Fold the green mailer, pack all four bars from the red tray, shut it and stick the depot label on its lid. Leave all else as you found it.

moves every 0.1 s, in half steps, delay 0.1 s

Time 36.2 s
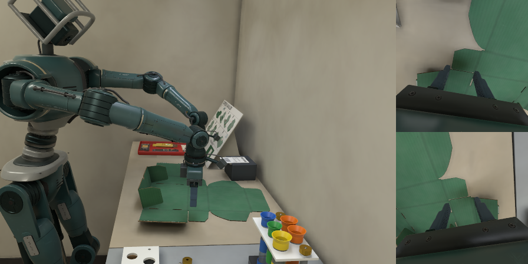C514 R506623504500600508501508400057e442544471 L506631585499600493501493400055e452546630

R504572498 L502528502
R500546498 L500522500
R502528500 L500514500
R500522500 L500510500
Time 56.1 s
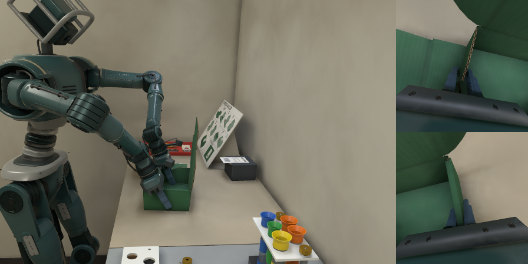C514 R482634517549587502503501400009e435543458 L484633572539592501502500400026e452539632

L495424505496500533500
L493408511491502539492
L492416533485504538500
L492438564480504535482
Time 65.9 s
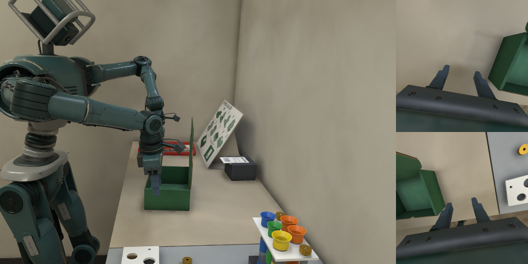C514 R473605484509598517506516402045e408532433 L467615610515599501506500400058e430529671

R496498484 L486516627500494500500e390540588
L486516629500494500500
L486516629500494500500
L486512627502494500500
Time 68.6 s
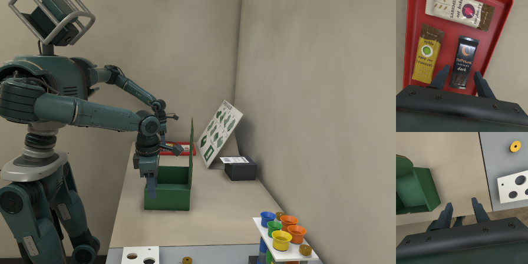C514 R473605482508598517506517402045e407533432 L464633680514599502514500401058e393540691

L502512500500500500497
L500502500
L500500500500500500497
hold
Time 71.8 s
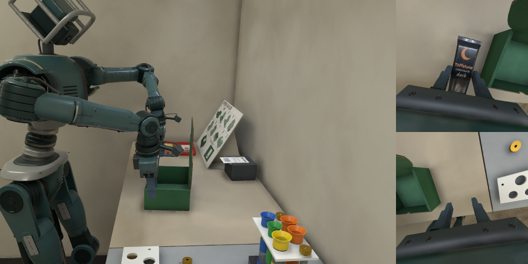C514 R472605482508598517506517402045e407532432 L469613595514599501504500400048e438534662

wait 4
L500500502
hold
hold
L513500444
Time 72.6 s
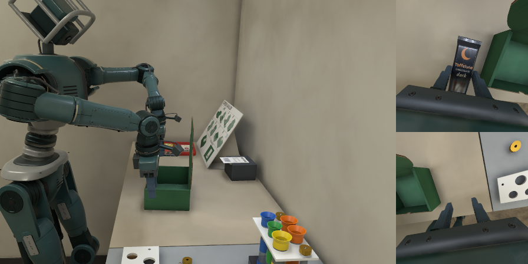C514 R472605482508598517506517402045e407532432 L469613595514599501504500400048e438534663

L524502388
L530502355
L530502357e554508368
L529500359500500498497
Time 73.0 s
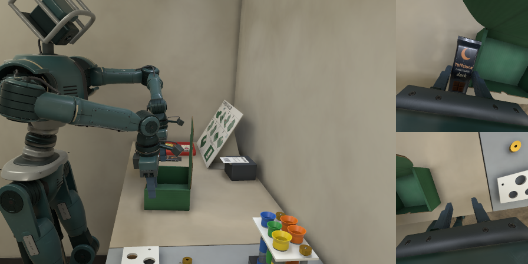C514 R472605482508598517506517402045e407532432 L474613573514599501504500400048e451536639

L529500361500500498497
L529500361498500500497
L527500376498500500497
L518500419
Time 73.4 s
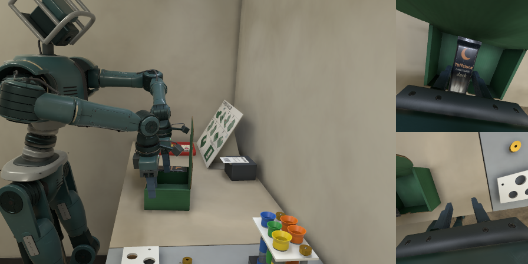C514 R472605482508598517506517402045e407533432 L480613544514599501505500400048e454540611

L509504463
L505532491
L502562498
L502584500
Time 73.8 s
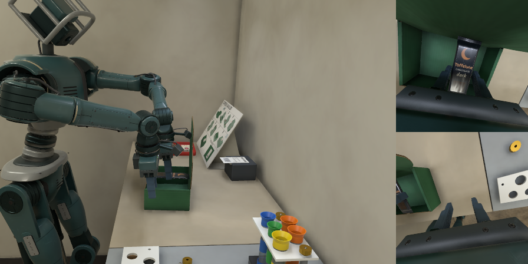C514 R472605482508598517506517402045e407533432 L482618537514599501505500400048e453544605

L502586500
L500570502
L500544502
L500522500
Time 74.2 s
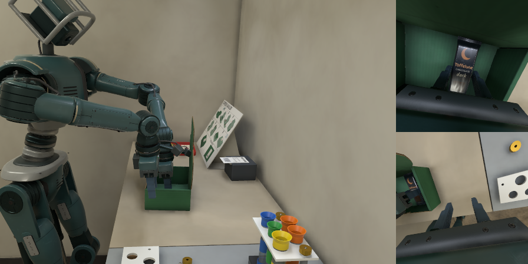C514 R472605482508598517506517402045e407533432 L482632537514599501505500400048e452551603

L500512500500500500510
L500504500500500500508
hold
hold
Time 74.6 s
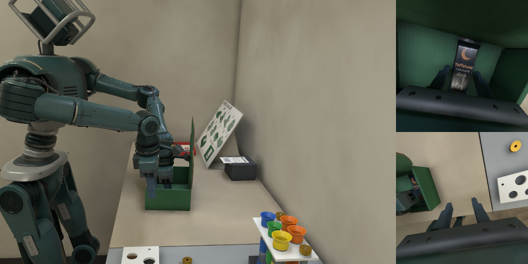C514 R472605482508598517506517402045e407533432 L482636537514599501505500400056e452553602

hold
hold
L500444500
L499392506
L494382531
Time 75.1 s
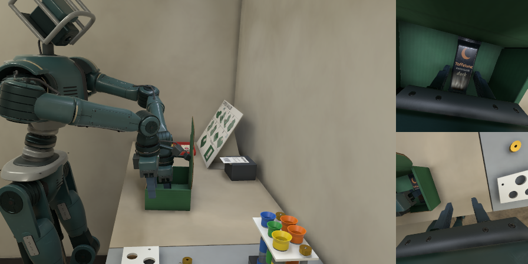C514 R472605482508598517506517402045e407533432 L482632537514599501505500400056e452551603

L484410563500500500504
L480450599
L475482624500500500505
L471500637
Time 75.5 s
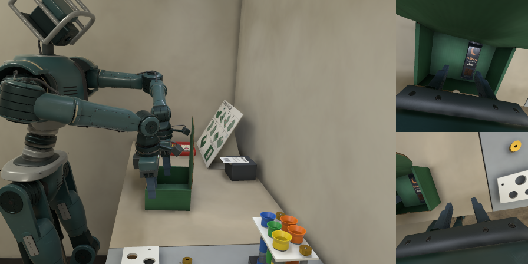C514 R472605482508598518506517402045e407533432 L479613552515599500504500400063e454537625

L469500639e468480629
L471500639
L475502638502498502503
L485506639500486502500
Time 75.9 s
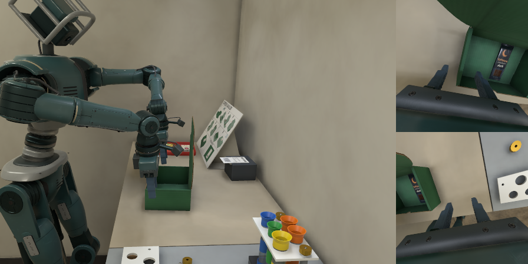C514 R472605482508598518506517402045e407533432 L473612580515599500504499400066e445534652

L497508639500472502500
L513510637500454502500
L525512636502440500500e438500566
Re500496500 L533514635502434500500e444500553
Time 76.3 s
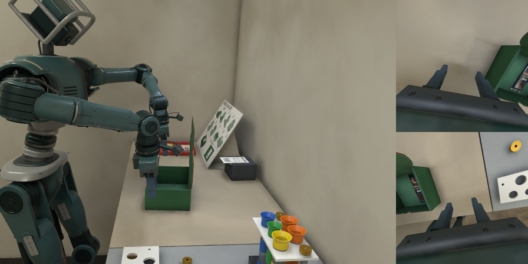C514 R472605482508598518506517402045e407533432 L473614609514599503528499404066e430535671

L537512634500432500500e451504542
L537512634500432500500
L537516634500432500500
L537514632500432500500
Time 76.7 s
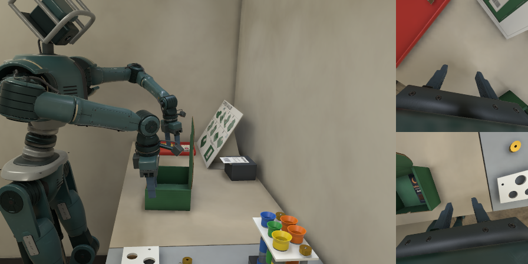C514 R472605482508598517506517402045e407532432 L479616634511599509566499425066e423536678

L537514632500432500500
L537514632500434500500
L537512630500434500500
L536512628502436500500e521506487
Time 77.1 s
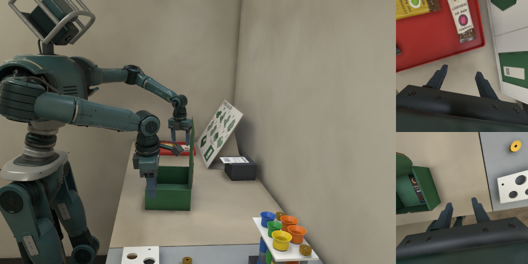C514 R472605482508598517506517402045e407532432 L488620665505599513596499470066e419539681

L533512615502442500500
L522508576502462500500
L510504535500482500500
L505500509
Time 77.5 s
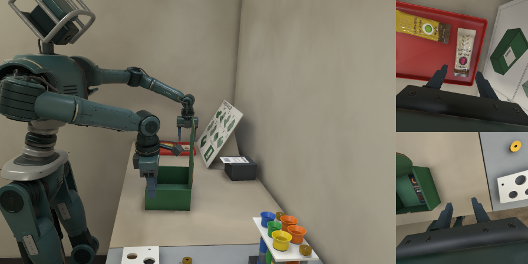C514 R472605482508598517506517402045e407532432 L492622685500599514600500504066e422540678

hold
L500500498502500500500
L500500498
hold
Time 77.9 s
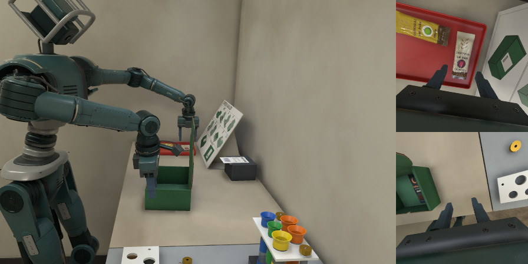C514 R472605482508598517506517402045e407532432 L493622686499599514600500507066e423540677

L500502502500498500497
L495518509500492500497
L490534517500488500497
L489542526500490500500
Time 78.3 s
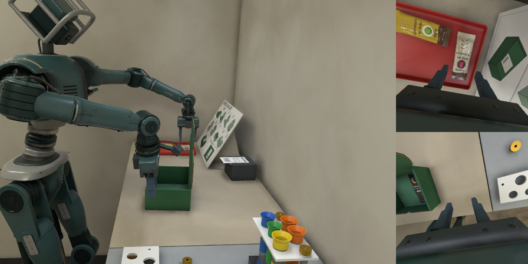C514 R472605482508598517506517402045e407532432 L492624687499599514599500510060e423542677

L495540525
L498544518
L499544510500500500497
L499530504
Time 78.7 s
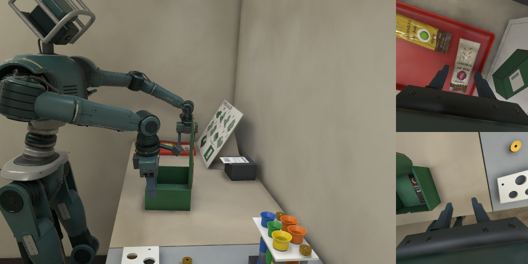C514 R472605482508598517506517402045e407532432 L491632691498599514599500514059e424545676

L500512502500500498497
hold
L500498500500500500497
hold
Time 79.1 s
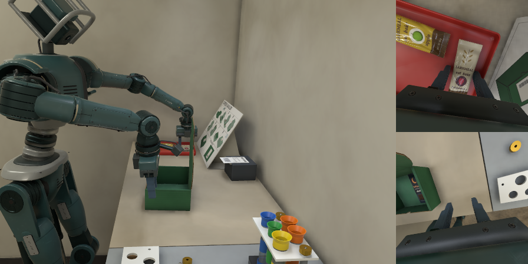C514 R472605482508598517506517402045e407532432 L491636692499599514599499513053e425548675

L500500500500500500497
L500500500
L500500500500500500497
hold
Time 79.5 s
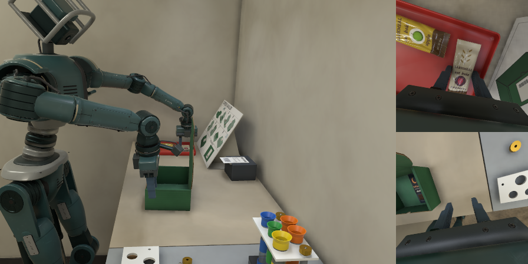C514 R472605482508598517506517402045e407532432 L491636692499599514599499514048e425548675

L500500500500500500497
L500500500500500500497
L500500500500500500497
L500500500500500500497
L500500500500500500497
L499492496500500500497
L501452478500500500497
L502412455500504500497
L494410424500522500497
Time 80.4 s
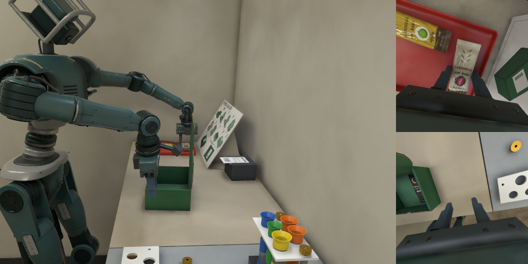C514 R472605482508598517506517402045e407532432 L492627687499599514599499513047e423543678

L481438400500544502497
L473468384500558502497
Re498500500 L468484377500564500497e489482507
L466490373500566500497
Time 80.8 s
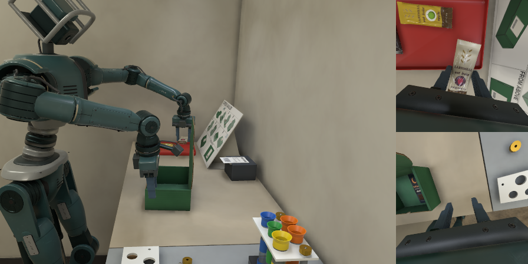C514 R472605482508598517506517402045e407532432 L487618665504599514597499475047e418537681

L466492373500568500497
L466492373500568500497
L466492373498568502497
L466492373498566502497e537490473
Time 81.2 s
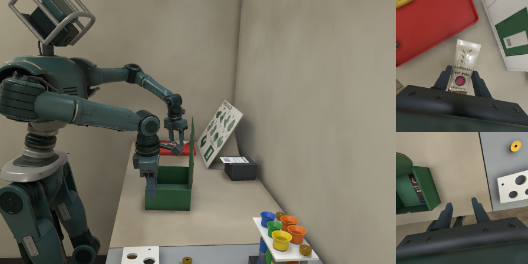C514 R472605482508598517506517402045e407532432 L481616641510599511578499437047e420536680

Re498502498 L468492375500566500497
L466492373500566500497
L466490375500566500497
L467490379500564500500e555490443
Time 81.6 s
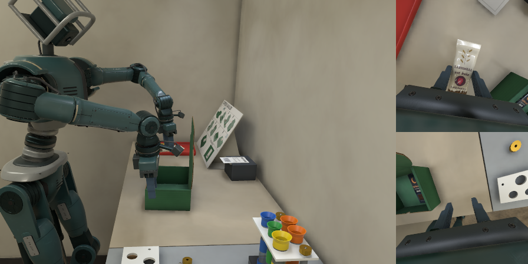C514 R472605482508598517506517402045e407532432 L474614615513599506540500408047e428535673

L470492391500558500497
L481494428498538500500
L490498467498518502497
L499500492498504500497
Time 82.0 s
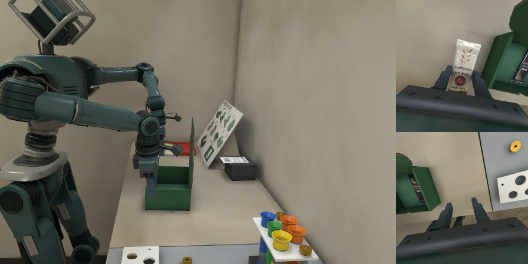C514 R472605482508598517506517402045e407532432 L469613595514599501505500400047e438534662

L502500498500500500497
L500500500
hold
L503500494
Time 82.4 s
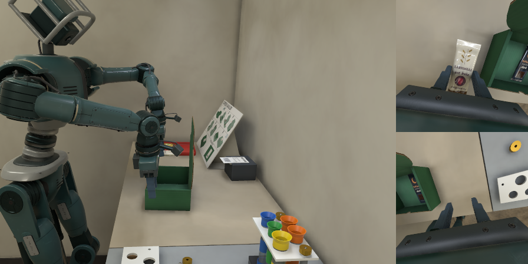C514 R472605482508598517506517402045e407532432 L469613595514599501505500400047e439534662

L516500450
L530502399
L536502370
L538502368
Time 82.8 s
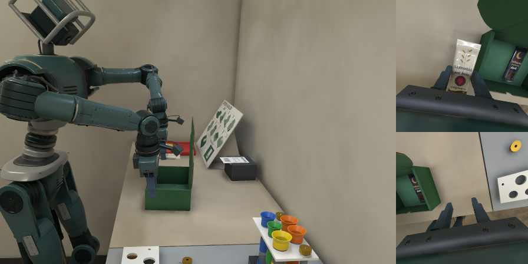C514 R472605482508598517506517402045e407532432 L474613578514599501505501400047e448535646

L537500376e539510378
L532500387e526508390
L522500423e513506428
L512506464
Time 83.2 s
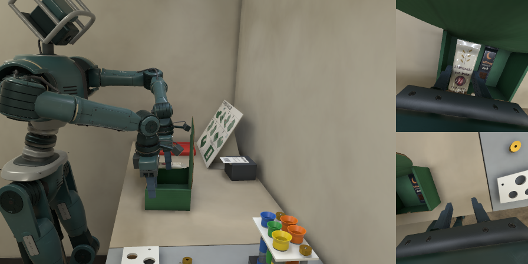C514 R472605482508598517506517402045e407531432 L480613555514599501505501400047e454537624

L505530493
L502560500500500500497
L500582500500500500497
L502588500
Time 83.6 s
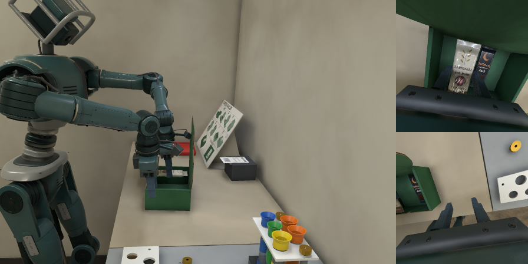C514 R472605482508598517506517402045e407532432 L481622554514599501505500400047e454541622

L500570500
L500546502
L500522500
L500510500500500500510
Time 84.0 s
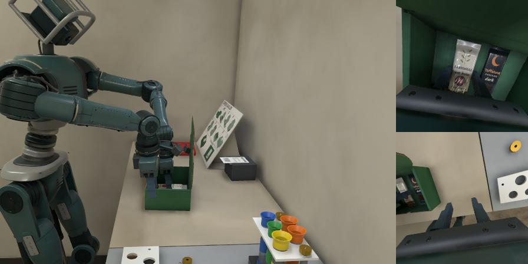C514 R472605482508598517506517402045e407532432 L481635554514599501505500400047e453550620

L500504500500500500508
hold
hold
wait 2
L500444500
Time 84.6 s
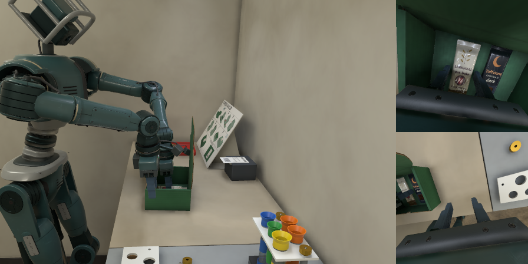C514 R472605482508598517506517402045e407532432 L481636554514599501505500400055e453550619

L499392504
L491380527
L481410559
L474448594
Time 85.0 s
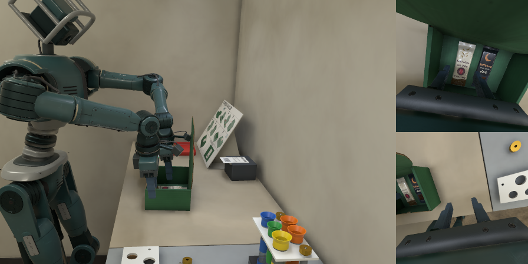C514 R472605482508598518506517402045e407532432 L480617558515599501505500400055e453538629

L465482619500500500503
L460500632e453480625
L460502632500498502500
L460502630500484502500
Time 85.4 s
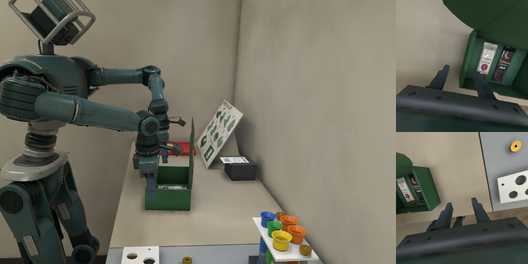C514 R472605482508598518506517402045e407532432 L474613579515599501505500400058e447534648

L458508630500468502500
L456512631502450500500
L456512631502438500500
L456512629500432502500
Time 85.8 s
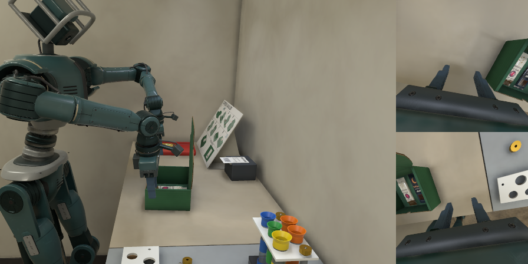C514 R472605482508598518506517402045e407531432 L464614610514599504531500405058e426535675

L456514629500430502500
L454514629500430500500
L456514629500432500500
L456514629500432502500
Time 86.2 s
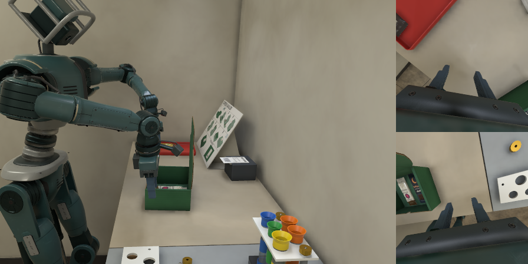C514 R472605482508598518506517402045e407531432 L456616633511599509569499428058e408537686

L456514629502432502500
L456514627502432500500
L456514627500432500500e400508507
L457514624500434500500e411512501
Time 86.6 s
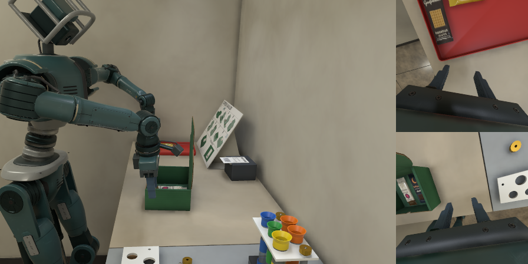C514 R472605482508598518506517402045e407532432 L444620664504599513597499475058e379539693

L462512612500442500500e431510499
L475508572500462500500e459506497
L488504534502482502500
L497500508
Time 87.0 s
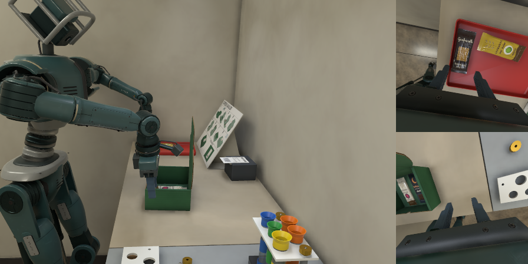C514 R472605482508598517506517402045e407532432 L437622683500599513600499509058e370541693

L500500502500498500500
hold
L500500500500500500500
L500500500500502500484
